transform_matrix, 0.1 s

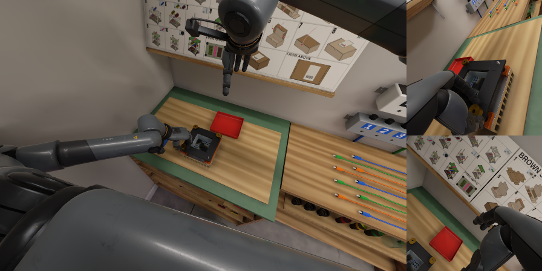R 503 50 454, 0 0 -100, 100 0 0, 96, tips 17 -13 122, 29 106 123, 6 107 125, -18 107 121. L 430 205 103, -1 -1 -100, -69 72 0, 18, tips 17 -28 123, 25 -62 124, 6 -64 124, -13 -42 57. Base. Head 16 56. Camera 118 20 714, 54 15 -83, 28 -96 0
right matrix: -0.001 1.000 -0.001 0.503 1.000 0.001 0.000 0.050 0.000 -0.001 -1.000 0.454; gripper: 0.096; thumb: 0.017 -0.013 0.122; index: 0.029 0.106 0.123; middle: 0.006 0.107 0.125; ring: -0.018 0.107 0.121
left matrix: -0.723 -0.691 -0.012 0.430 -0.691 0.723 -0.007 0.205 0.014 0.003 -1.000 0.103; gripper: 0.018; thumb: 0.017 -0.028 0.123; index: 0.025 -0.062 0.124; middle: 0.006 -0.064 0.124; ring: -0.013 -0.042 0.057
base: 0.000 0.000 0.000
head: 0.279 0.977

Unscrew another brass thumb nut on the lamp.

right matrix: 0.000 1.000 0.000 0.503 1.000 0.000 0.000 0.049 0.000 0.000 -1.000 0.454
left matrix: -0.376 -0.927 0.000 0.433 -0.927 0.376 -0.008 0.207 0.007 -0.003 -1.000 0.104; gripper: 0.003; thumb: 0.019 -0.044 0.118; index: 0.025 -0.057 0.122; middle: 0.006 -0.057 0.122; ring: -0.013 -0.043 0.056
head: 0.280 0.977
